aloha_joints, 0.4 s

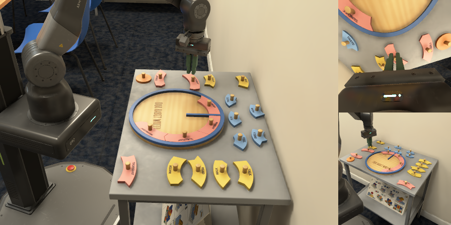R joints -43 36 88 0 56 133, 453 282 72, 0 0 -100, -100 -1 0, 7. Torso joints 361. Camera 747 -783 681, -27 77 -59, 94 34 2
[-0.757, 0.622, 1.544, 0.000, 0.980, 2.317, 0.06, 0.361]

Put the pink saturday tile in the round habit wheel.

[-0.800, 0.683, 1.505, -0.002, 0.953, 2.695, 0.22, 0.361]
